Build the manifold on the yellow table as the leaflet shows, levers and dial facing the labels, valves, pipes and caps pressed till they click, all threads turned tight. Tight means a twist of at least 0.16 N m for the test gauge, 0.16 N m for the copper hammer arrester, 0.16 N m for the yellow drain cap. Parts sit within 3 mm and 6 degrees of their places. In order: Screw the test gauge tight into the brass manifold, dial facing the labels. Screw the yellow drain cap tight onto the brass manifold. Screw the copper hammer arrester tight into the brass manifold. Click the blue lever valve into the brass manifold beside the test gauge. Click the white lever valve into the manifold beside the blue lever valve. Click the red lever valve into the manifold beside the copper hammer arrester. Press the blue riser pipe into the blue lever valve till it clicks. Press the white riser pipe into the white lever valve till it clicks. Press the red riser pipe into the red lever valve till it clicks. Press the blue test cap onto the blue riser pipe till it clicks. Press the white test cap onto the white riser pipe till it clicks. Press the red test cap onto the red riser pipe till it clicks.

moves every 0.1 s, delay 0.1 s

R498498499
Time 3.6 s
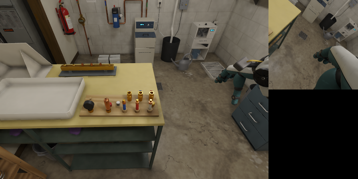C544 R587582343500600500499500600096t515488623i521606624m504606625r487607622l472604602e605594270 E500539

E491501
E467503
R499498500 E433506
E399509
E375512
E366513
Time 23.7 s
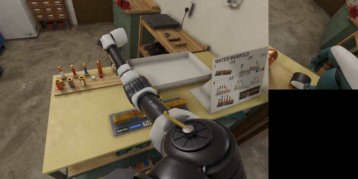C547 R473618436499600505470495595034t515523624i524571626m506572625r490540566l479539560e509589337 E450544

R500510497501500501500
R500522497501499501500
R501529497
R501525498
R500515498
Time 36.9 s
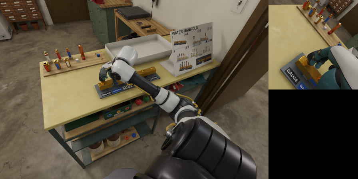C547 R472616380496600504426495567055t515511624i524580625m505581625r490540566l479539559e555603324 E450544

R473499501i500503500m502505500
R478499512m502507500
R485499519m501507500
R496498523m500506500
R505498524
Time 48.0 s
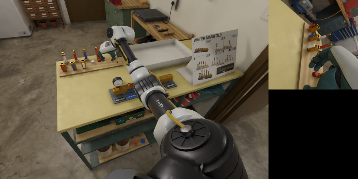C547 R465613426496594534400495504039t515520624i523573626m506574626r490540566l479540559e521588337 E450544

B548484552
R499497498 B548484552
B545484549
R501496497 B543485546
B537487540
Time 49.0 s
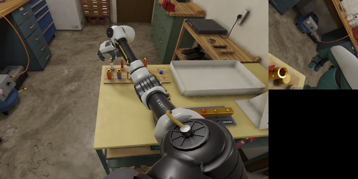C547 R466613425497594534400495504039t515520624i523573626m506574626r490540566l479540559e520589337 E450544

hold
hold
hold
hold
hold
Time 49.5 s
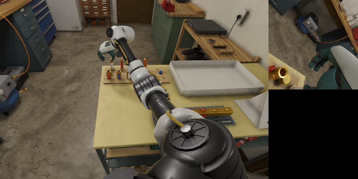C547 R465613426497594534400495504039t515520624i523573626m506574626r490540566l479540559e518588339 E450544

hold
hold
hold
hold
R500511499500502500500
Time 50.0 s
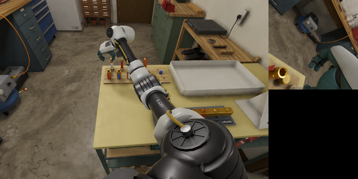C547 R465613426497594534400495504039t515520624i523573626m506574626r490540566l479540559e518588339 E450544

R500524500500503500500
R500532500
R500529499501501500500
R500529498
R501530498
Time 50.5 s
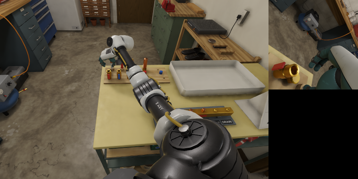C547 R465626426498594534400495507039t515520624i523573626m506574626r490540566l479540559e518592337 E450544

R501529498
R500526498
R500515498
R500504498
hold
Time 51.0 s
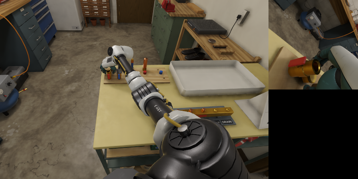C547 R465639426498594534400495507039t515520624i523573626m506574626r490540566l479540559e517594335 E450544

Rt500504500i500495500m500495500
hold
Rt500504500i500494500m500494500
Rt500504500i500494500m500494500
Ri500494500m500494500
Rt500504500i500494499m500497499
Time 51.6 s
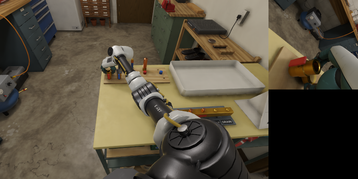C547 R465639426498594534400495507027t515525624i523566626m506567626r490540566l479540559e517595335 E450544

Rt501503500i500498500
Rt501509498i500497499m500496498r500500498l500500499
Rt502514496i499495498m500493497r500500497l500500497
Rt501515496i499494497
R500496498t501515496i499492498m500491497r500500497l501500498
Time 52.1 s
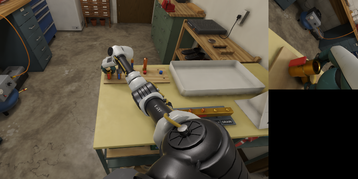C547 R465639426498594534400495507024t515526624i524563626m506565625r490540564l479540558e517595335 E450544

R500487498r500500497l501501498
R500477498l501501498
R500471499t501510498i499496499m499494498r500500497l500500498
R500470498l500500498
R500470498t501512498i499495499m499493498r500500497l500500498
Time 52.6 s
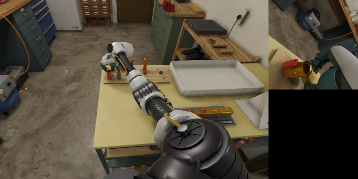C547 R465632426498594535400495507023t515526624i524562625m507565625r490540560l479540554e518594336 E450544

R501470498500501500500t501513497l500501498
R504473498500506500500t501515496i499494498m500492497r499501498
R507478496500512500500l500501499
R512486494500517500500
R515491494500518500500r500501499
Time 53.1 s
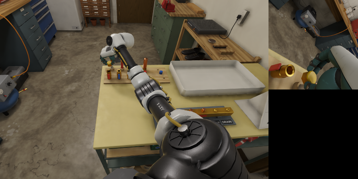C547 R467619426501594535401495516022t515527624i524562625m506565626r490541557l479541552e521593336 E450544

R516495494500517500500
R513497495500513500500
R508499496500508500500
Rt500514496r500501499
hold
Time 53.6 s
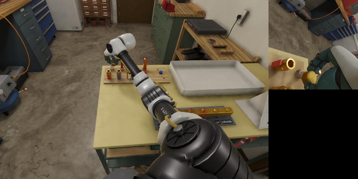C547 R473618424509594533408495540022t515527624i524562625m506565626r490542556l478542551e527598334 E450544

hold
B499500497
B498501490
B495502478
B492504466
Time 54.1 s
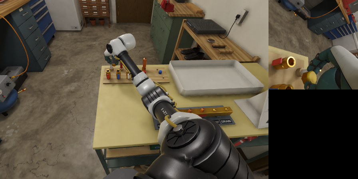C547 R474618424509594533409495540022t515526624i524562625m506565626r490543556l478542551e528598333 E450544

B489505455
B487507445
B485508436
B483509428
B482509423
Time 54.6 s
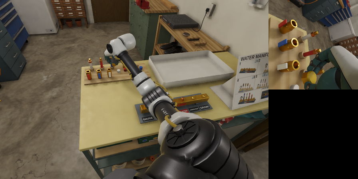C547 R474618423509594533409495540022t515526624i524562625m506565626r490543556l478542551e528598333 E450544

B481509420
B480510418
B480510417
B481510420
B482509422
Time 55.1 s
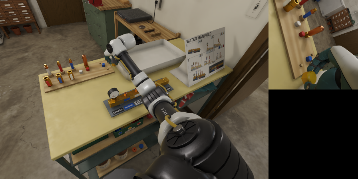C547 R473618424509594533409495540022t515526624i524562625m506565626r490543556l478542551e527598333 E450544

B484509428
B485508436
B487507443
B489505453
B491504463
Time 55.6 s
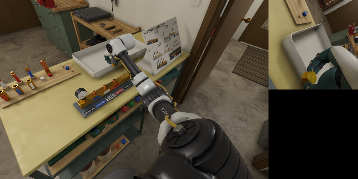C547 R473618424509594533408495540022t515526624i524562625m506565626r490543556l478542551e527598334 E450544

B494502475
B497501488
hold
hold
hold
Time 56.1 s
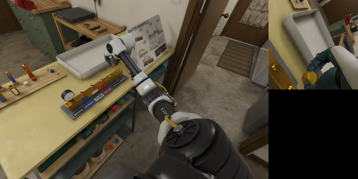C547 R473618424509594533408495540022t515526624i524562625m506565626r490543556l478542551e527598334 E450544

hold
hold
hold
hold
R504499497500505500500
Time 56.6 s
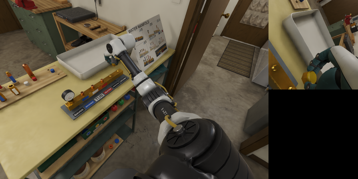C547 R473618424509594533409495540022t515526624i524562625m506565626r490543556l478542551e527598333 E450544

R508500496500510500500
R511502494500513500500
R512502494500515500500
R511502495500514500500
R509502496501511500500
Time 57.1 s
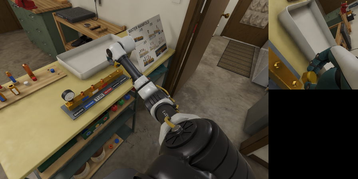C547 R478619422514594531417495555022t515526624i524562625m506565626r490543556l478542551e530601331 E450544

R505501497501506499500
hold
hold
R500497498500500500500
hold
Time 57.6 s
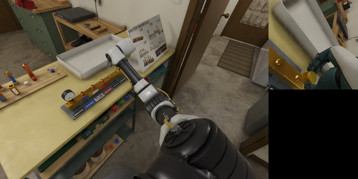C547 R480620422518594530423495563022t515526624i524562625m506565626r490543556l478542551e531603330 E450544

hold
R500502498500500503500
R499506497500500506500
R500509497500500505500
R500508498
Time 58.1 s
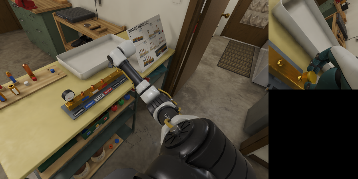C547 R480622421513595530423491563022t515526624i524562625m506565626r490543556l478542551e533604329 E450544

R500508499501500501500
R499508498
R500505498
R500501498500501500500
R500500499500508500500
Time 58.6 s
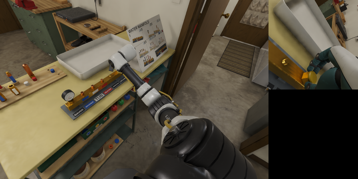C547 R480626421512594531423489563022t514527624i524562625m506565626r490543556l478542551e534605328 E450544

R499500500499516500500
R499500500499520499500
R499500500500521499500
R499500500500522499500t503515497m500491497
R499500500500522500500
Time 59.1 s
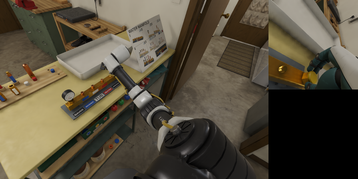C547 R479626422520595526444490582022t514527624i524561625m506565626r490543556l478542551e526607326 E450544

R500500500500521500500
R500500500500521500500
R500500500500521499500
R500499500500520499500
R500496499500514499500
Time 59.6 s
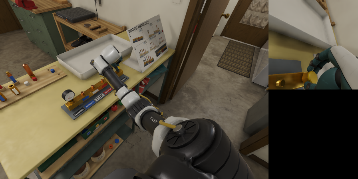C547 R479626422528595517477490597021t515527624i524561625m506565626r490543556l478542551e513606325 E450544

R501492499
hold
R501492498
hold
Rt499515495
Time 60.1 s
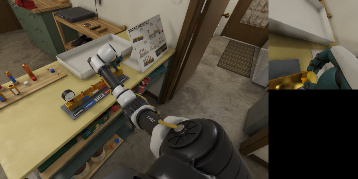C547 R480626421529595514485490598022t517527625i524562625m506565626r490543556l478542551e509605325 E450544

hold
R500494498500500501500t499507498i499497499m500495498
R501494498499500503500t500500501i500499500m500499500
R502497496498500506500t500498500i500502500m500503500
R504501494497500509500t500496500i500504500m500507501
R505502492496501512500t500490500i500512500m500512500r500499502l500499501
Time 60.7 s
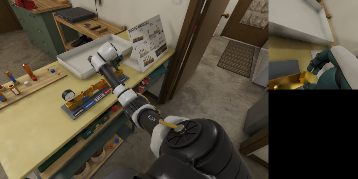C547 R480624422526596513486490598023t516526625i524564626m507565626r490543556l478542551e511605326 E450544

R505502489496501513500t499487500i500519499m500518499r500497503l500498504
R505502488496501513500i499518499m500516499r500498506l500499503
R505501488496500514500i499510499m500511499r500499504l501499505
R508499492496497511500i499499500m500501500
R513499499498491505500i500495501m500496500r500500502l501499504
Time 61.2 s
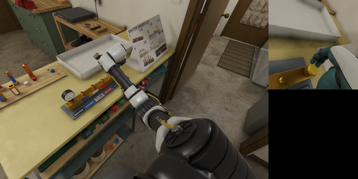C547 R481626417504600507488494599059t515513625i524587625m507587625r490540561l478540555e523607326 E450544

R518499501499487501500i500492501m500493500r500500502l500500502
R522499496500486500500i499490500r500500502l500500502
R519499488500486500500i498489500r500500502
R511499482500486500500i498486500r500500502
R500499481500485500500i500487499
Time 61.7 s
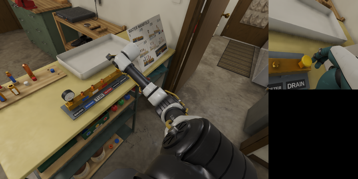C547 R489626415498600505469495595058t515512625i523588625m506581625r490540564l479539559e544603327 E450544

R491499486500485500500i501492499
R488499491499485500500i501501500
R488498493500485500500i501505501
R486499496500485501500i501506501m501503501
R484499502500485500500i500504500m501506501
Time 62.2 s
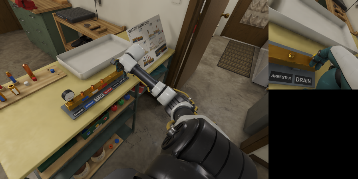C547 R486626410497600504447495584050t515512625i524577625m505577624r490540566l479539560e551601328 E450544

R486499510499485500500m501508502
R493500518499485500500m501510502
R503500521500485500500m500512502
R512500520501486500500m499512502
R517499518500487499500m498506500
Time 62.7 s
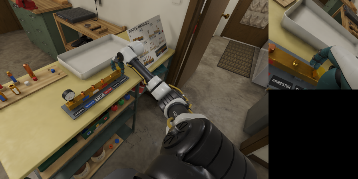C547 R482626415495600503426495567055t515512625i524581625m508583626r490540566l479539560e544598332 E450544

R514498517500487500500m498499500
R514497515500486500500m499497500
R518498513501486499500i498495500m500495500
R521499506501486499500i498492500m500495499
R521499496501486500500i498489500m500496499
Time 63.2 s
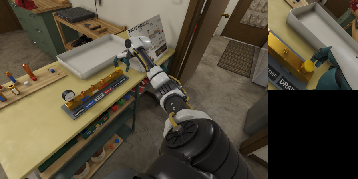C547 R488626423495600502412495547061t515512625i525589625m506586626r490540566l479539560e539590338 E450544

R516499487500485500500i500487500
R508499482499485499500i501486500
R499499479499487499500i503491500
R496499481i502499500
R493500482i502504501
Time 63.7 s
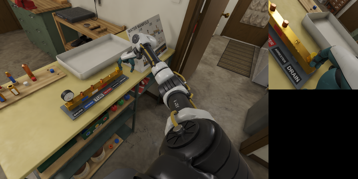C547 R493626419495600501403495525052t515512625i522576625m505580625r490540566l479539560e542587339 E450544

R487501484i501506500m502503501
R483500491m502506502
R480500499m502508502
R483500507m501510502
R489500515m500513502
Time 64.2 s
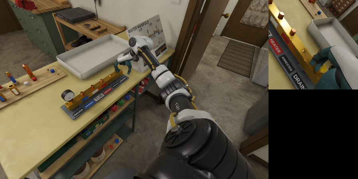C547 R487626414495600501403495523051t515512625i524581625m507574624r490540566l479539560e543590338 E450544

R497499519m499510501
R503499517m498503500
R505498513m498499500
R506497512m498496500
R509497512m499495500
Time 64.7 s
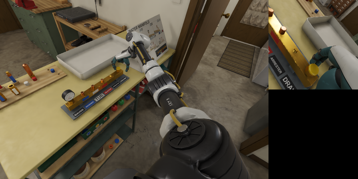C547 R486627421495600500403495523059t515512625i525585625m507587626r490540566l479539560e531586341 E450544

R514498510i498493500m500495499
R519499503i498491500
R521499494i498489501
R517499485i500488500
R510499478i501489500
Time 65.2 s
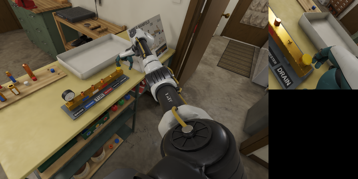C547 R492627425495600501403495524057t515512625i521586625m506581625r490540566l479539560e531581342 E450544

R502499476500499500500i502494499
R498498479i501501500
R493499482i501505500
R489500483
R488500486m501504501
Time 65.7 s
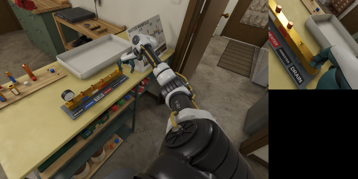C547 R493626417495600502403495524051t515512625i523578625m505578624r490540566l479539560e545588338 E450544

Rm501507502
Ri500501500m501508502
Rm501509502
R499500499
Rm500509501
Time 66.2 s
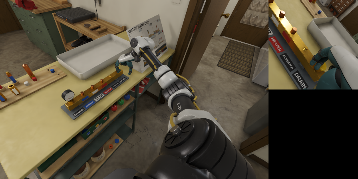C547 R490627414495600501403495523053t515512625i523581625m507578625r490540566l479539560e547590337 E450544

R497500500
R495500500m499508501
R493500500m499508501
R492500500m499509501
R492500501m498508501
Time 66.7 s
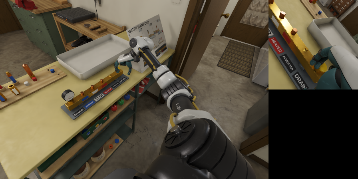C547 R489627413495600501403495523054t515512625i523581625m507581625r490540566l479539560e545590337 E450544

R493499502
R494498503m498503501
R496497503m499499500
R497497503m499497500
R498497503m500495499
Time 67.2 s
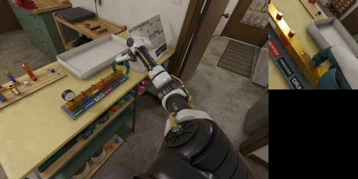C547 R486627414495600501403495523058t515512625i523581625m506589627r490540566l479539560e541591337 E450544

R498498504m500494499
R499498505m500494499
R500498505m499494499
R501498505m499494499
R503498505m499493499
